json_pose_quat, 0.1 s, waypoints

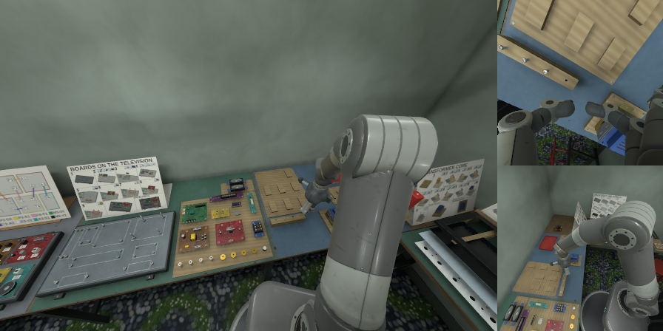R 536 -41 99, 0 -1 -100, 76 -64 1, 16, tips 0 -21 158, 30 121 160, 0 18 160, -30 125 157. Base. Camera 21 173 824, 72 14 -68, 20 -98 0
{"arm": {"position": [0.536, -0.041, 0.099], "rotation": [0.007, 0.907, 0.422, -0.002], "gripper": 0.016, "thumb": [0.000, -0.021, 0.158], "index": [0.030, 0.121, 0.160], "middle": [0.000, 0.018, 0.160], "ring": [-0.030, 0.125, 0.157]}, "base": [0.000, 0.000, 0.000]}

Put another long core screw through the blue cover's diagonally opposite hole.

{"arm": {"position": [0.515, 0.018, 0.085], "rotation": [0.002, 0.799, 0.601, -0.003], "thumb": [0.000, -0.020, 0.158], "index": [0.030, 0.126, 0.156], "ring": [-0.030, 0.124, 0.157]}, "base": [0.000, 0.000, 0.001]}
